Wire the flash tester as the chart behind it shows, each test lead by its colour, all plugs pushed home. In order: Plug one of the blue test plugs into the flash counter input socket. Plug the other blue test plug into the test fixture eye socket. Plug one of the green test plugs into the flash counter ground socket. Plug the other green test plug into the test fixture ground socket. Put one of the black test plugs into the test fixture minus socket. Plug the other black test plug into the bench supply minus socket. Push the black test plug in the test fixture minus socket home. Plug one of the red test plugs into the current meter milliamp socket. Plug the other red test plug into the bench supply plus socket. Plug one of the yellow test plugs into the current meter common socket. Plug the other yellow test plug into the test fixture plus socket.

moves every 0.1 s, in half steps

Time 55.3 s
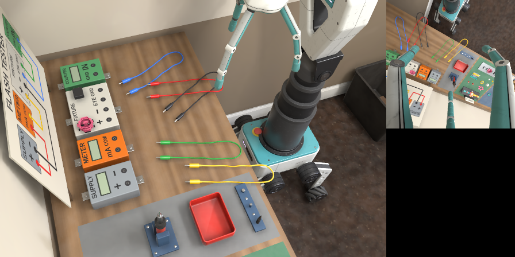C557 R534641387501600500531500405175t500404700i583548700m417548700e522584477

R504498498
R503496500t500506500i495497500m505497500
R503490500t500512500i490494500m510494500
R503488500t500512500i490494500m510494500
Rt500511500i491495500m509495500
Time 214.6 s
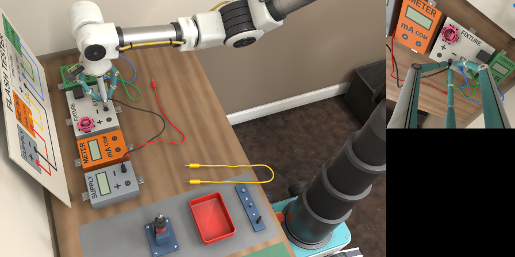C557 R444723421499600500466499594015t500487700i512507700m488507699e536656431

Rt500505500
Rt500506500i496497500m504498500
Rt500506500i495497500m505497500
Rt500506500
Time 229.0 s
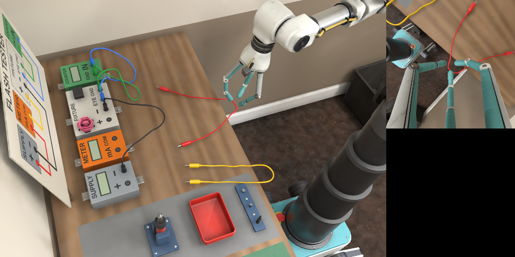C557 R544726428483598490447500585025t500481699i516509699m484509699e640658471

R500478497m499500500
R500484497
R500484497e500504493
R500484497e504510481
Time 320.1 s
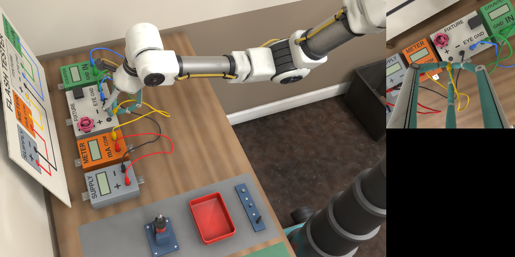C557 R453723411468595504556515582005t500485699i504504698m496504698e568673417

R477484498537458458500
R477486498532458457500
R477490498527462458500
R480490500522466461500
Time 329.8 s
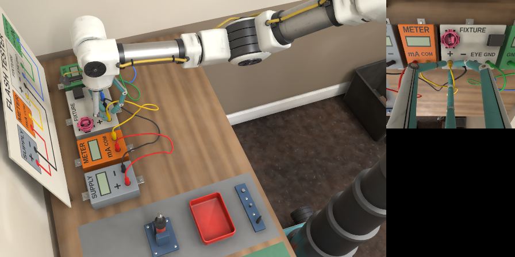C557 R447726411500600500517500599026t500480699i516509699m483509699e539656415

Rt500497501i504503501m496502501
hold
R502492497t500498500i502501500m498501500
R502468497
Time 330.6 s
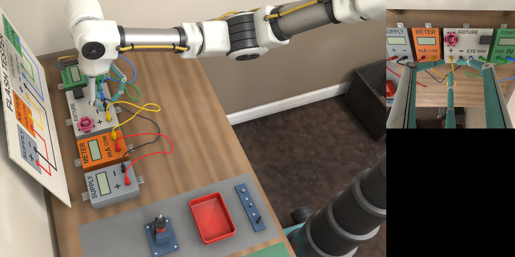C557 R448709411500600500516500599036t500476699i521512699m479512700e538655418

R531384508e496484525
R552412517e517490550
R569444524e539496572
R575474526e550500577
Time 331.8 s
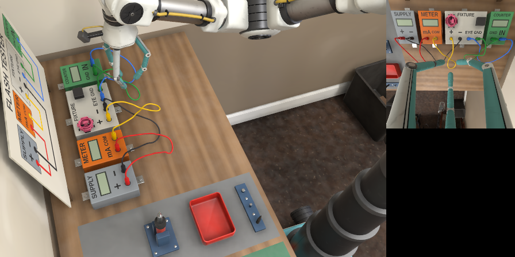C557 R464694416500600500517500599036t500476699i521512699m479512700e548653435

hold
hold
hold
hold
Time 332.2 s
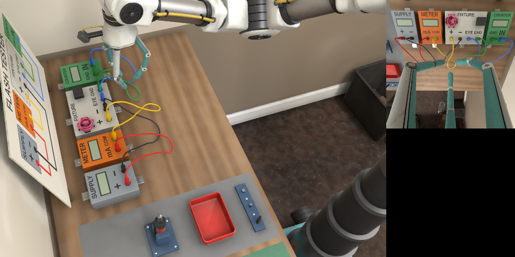C557 R464694416500600500517500599036t500476699i521512699m479512700e548653434

done
